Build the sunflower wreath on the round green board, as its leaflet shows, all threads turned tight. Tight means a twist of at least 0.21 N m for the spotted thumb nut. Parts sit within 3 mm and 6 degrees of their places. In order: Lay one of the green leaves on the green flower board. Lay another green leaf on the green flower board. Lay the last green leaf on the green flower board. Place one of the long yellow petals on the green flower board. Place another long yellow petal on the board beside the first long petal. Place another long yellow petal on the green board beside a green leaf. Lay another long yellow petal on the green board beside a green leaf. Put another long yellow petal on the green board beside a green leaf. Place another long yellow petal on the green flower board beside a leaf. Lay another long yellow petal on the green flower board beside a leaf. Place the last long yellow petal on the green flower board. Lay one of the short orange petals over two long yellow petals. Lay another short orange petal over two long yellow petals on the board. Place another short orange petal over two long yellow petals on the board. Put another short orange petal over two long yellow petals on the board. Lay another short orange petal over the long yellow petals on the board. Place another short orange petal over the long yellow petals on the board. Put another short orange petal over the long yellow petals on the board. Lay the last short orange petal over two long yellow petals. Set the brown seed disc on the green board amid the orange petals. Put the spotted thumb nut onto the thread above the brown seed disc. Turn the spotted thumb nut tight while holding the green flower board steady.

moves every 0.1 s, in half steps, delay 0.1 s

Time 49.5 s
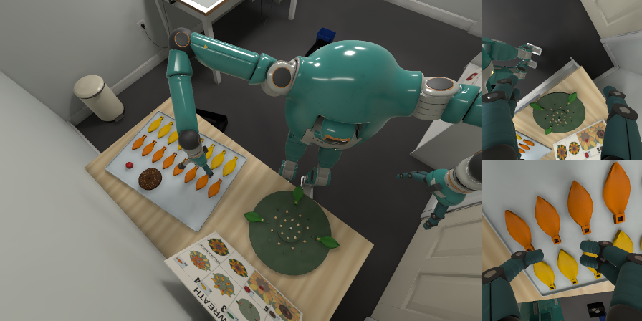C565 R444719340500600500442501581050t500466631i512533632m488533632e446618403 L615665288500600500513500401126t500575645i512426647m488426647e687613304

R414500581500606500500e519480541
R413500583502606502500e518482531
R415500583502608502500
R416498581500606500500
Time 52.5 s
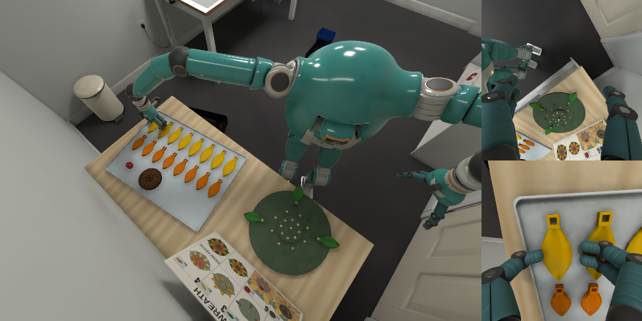C565 R380733404500600500585500447050t500466631i512533632m488533632e441632399 L615665288500600500513500401126t500575645i512426647m488426647e687614304

R514500491
R501500496
R492500500
R483502504
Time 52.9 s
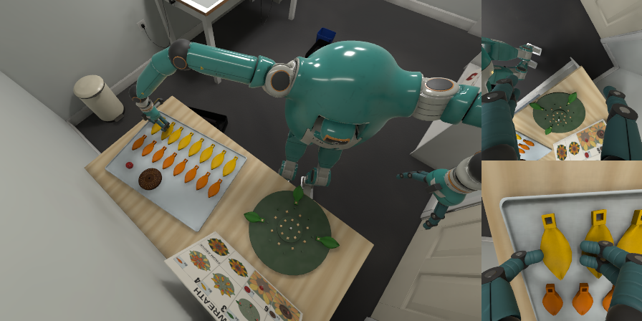C565 R383732402500600500585501447050t500466631i512533632m488533632e442628401 L615665288500600500513500401126t500575645i512426647m488426647e687614304

R476500507
R480500506
R487500501
R500500498498506500500
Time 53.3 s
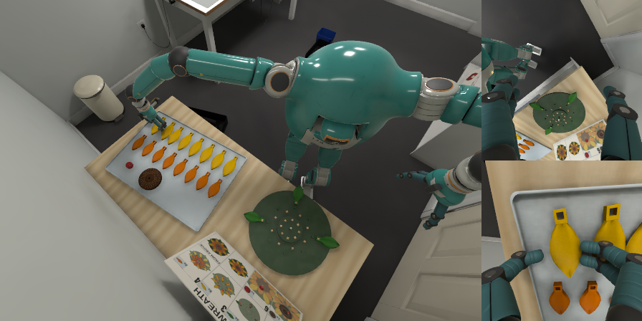C565 R379733403500600500585500447050t500466631i512533632m488533632e441633398 L614665288500600500513500401126t500575645i512426647m488426647e687614304

R510498494498510500500
R508498494500508502500
hold
hold
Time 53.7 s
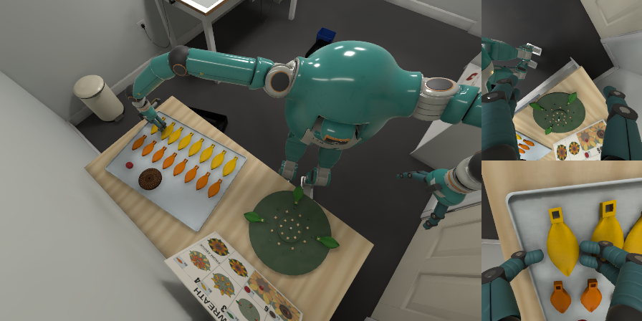C565 R379732402500600500582500443050t500466631i512533632m488533632e441632398 L615665288500600500513500401126t500575645i512426647m488426647e687614304

hold
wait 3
R500500502
hold
hold
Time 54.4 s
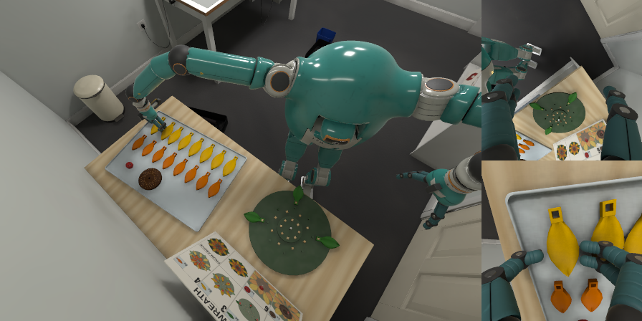C565 R379732402499600500582500443050t500466631i512533632m488533632e441631399 L615665288500600500513500401126t500575645i512426647m488426647e687614304

hold
R502500500500486498500
R504502501500474498500
R502510500500480500500
R500516502
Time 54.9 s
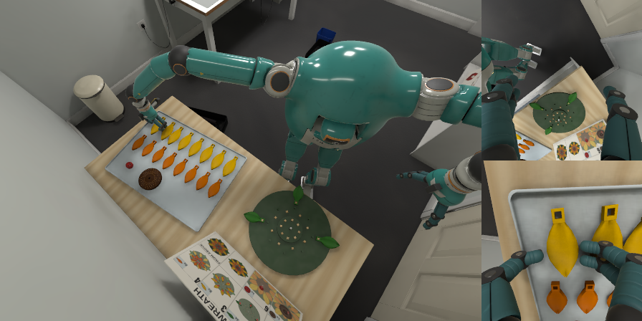C565 R380733402500600500587500451050t500466631i512533632m488533632e441632399 L615665288500600500513500401126t500575645i512426647m488426647e687614304

R500514500
hold
hold
hold
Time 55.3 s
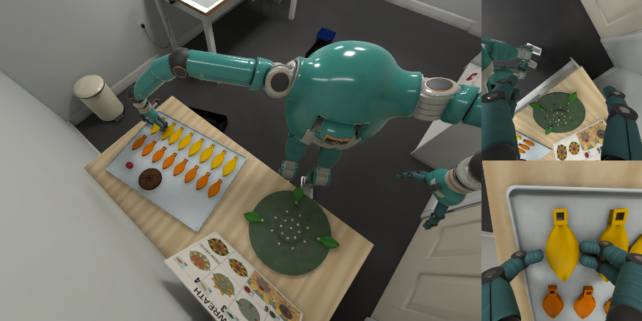C565 R380735403500600500589500454050t500466631i512532631m488533631e441633398 L615665288500600500513500401126t500575645i512426647m488426647e687614304

Rt500504498i500496499m500496499
Rt500505499i500495499m500495499
hold
Ri500495500m500498500
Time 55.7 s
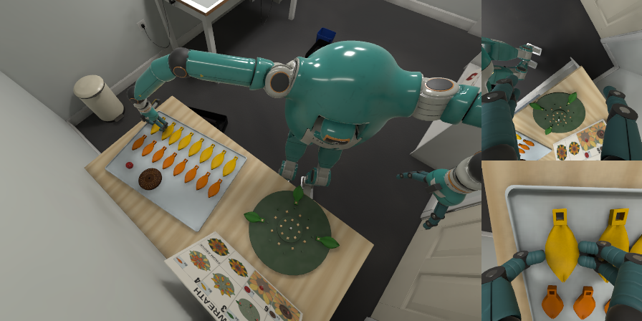C565 R380735402500600500589500454044t500469630i512529631m488530631e441633398 L615665288500600500513500401126t500575645i512426647m488426647e687614304

Ri500498500m500500499
Rt500504499m500498499
Rt500506498i500498499m500497499
hold
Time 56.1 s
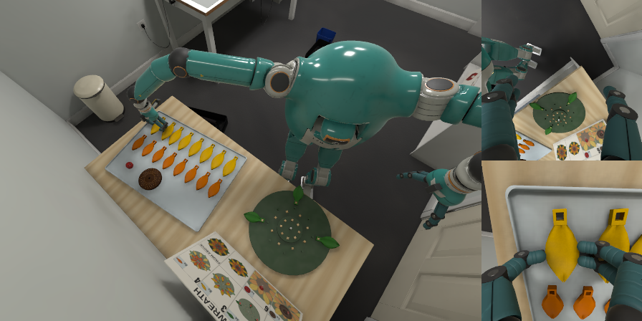C565 R380735403500600500589500454042t500470630i512529631m488530630e441633398 L615665288500600500513500401126t500575645i512426647m488426647e687614304

Ri500497499
hold
hold
R500490500
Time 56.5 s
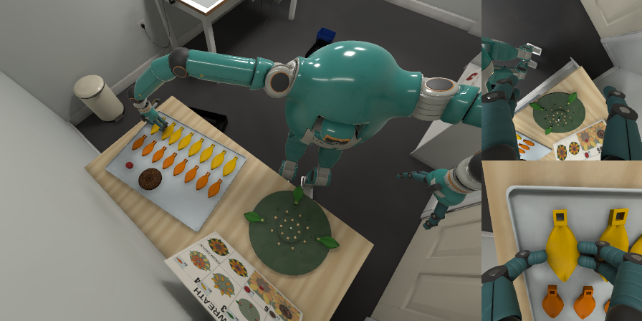C565 R380735403500600500589500454041t500471629i512528631m488530630e441633398 L615665288500600500513500401126t500575645i512426647m488426647e687614304

R500476498
R507458487
R517450471
R530452441500502500500
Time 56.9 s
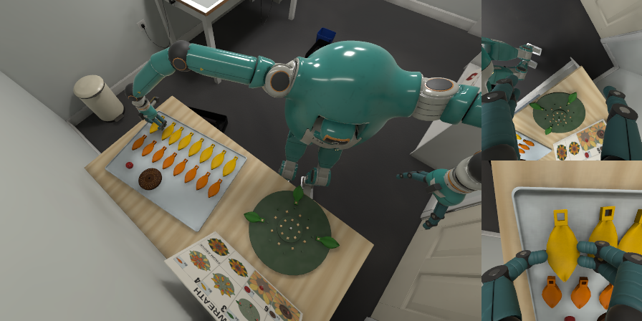C565 R381728401500600500589500454040t500472629i512528630m488529630e442629400 L614665288500600500513500401126t500575645i512426647m488426647e687614304

R543462411
R552476389500504498500
R558490380500506498500
R561500378500506500500
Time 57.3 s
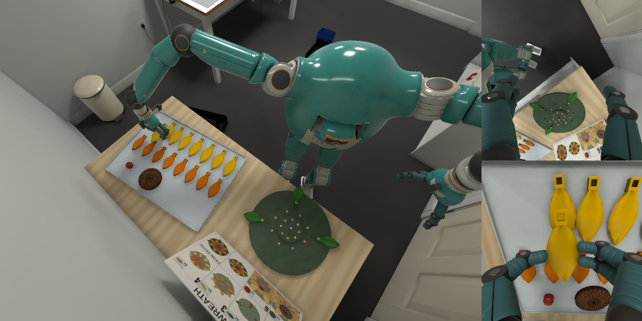C565 R390721381500600500588500452040t500472629i512528630m488529630e446620406 L615665288500600500513500401126t500575645i512426647m488426647e687614304

R564502375500504500500
R567502376500504500500
R571502377498506498500
R572502381498506498500
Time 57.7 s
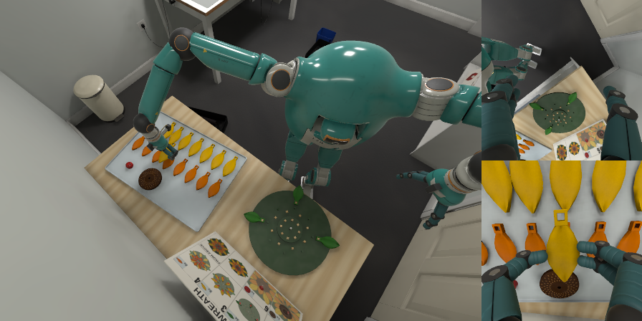C565 R405721354499600500586501450040t500472629i512528630m488529630e445620403 L615665288500600500513500401126t500575645i512426647m488426647e687614304

R574502384500506500500
R578500384500506500500
R582500385498506500500
R585502390498506500500
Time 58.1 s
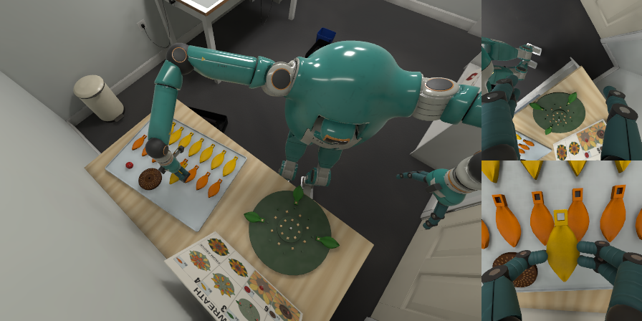C565 R421721330500600500584500446040t500472629i512528630m488529630e442626394 L615665288500600500513500401126t500575645i512426647m488426647e687614304

R591502391e496532429
R593500398500504498500e500530420
R597500399500506500500
R600506404500506500500
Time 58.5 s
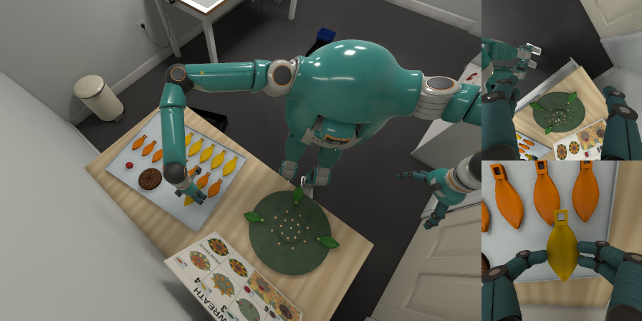C565 R440721307500600500582500443040t500472629i512528631m488529630e441633379 L614665288500600500513500401126t500575645i512426647m488426647e687613304

R602498402498506500500
R604500411
R608500412500504500500
R612502415500506500500e546520400
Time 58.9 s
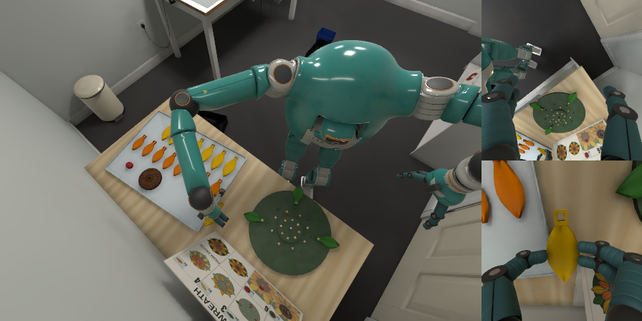C565 R463721287500600500580500441040t500472629i512528631m488529630e445641360 L614665288500600500513500401126t500575645i512426647m488426647e687613304

R611502419500506500500
R615500420498504500500
R616502424498504500500
R616508424498506500500
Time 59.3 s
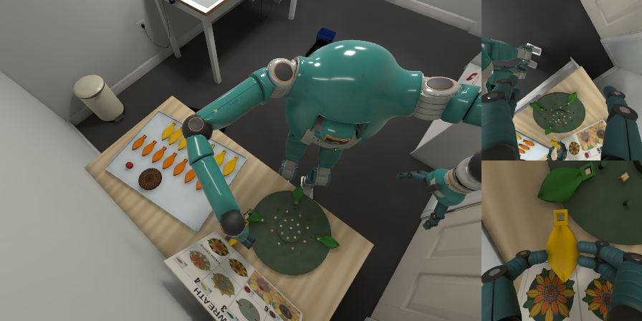C565 R484721271500600500578500438040t500472629i512528631m488529630e456645339 L615665288500600500513500401126t500575645i512426647m488426647e687613304

R615516428
R605522436500504500500
R591522445
R564520461
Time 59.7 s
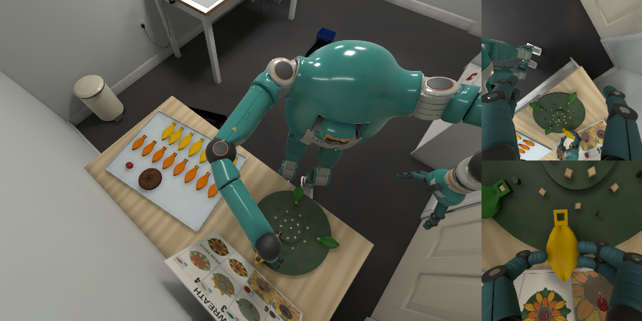C565 R511725255500600500576500435040t500472629i512528631m488529630e474651321 L615665288500600500513500401126t500575645i512426647m488426647e687613304

R543516475
R519514488
R507510495
hold
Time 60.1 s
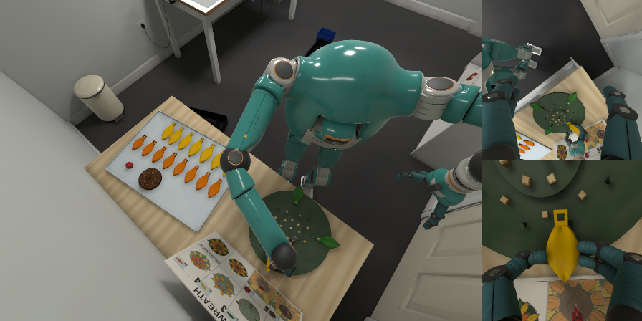C565 R519728250500600500576500435040t500472629i512528631m488529630e485654315 L615665288500600500513500401126t500575645i512426647m488426647e687613304

R500502500
hold
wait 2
R491500510498500502500
R481500520497500503500
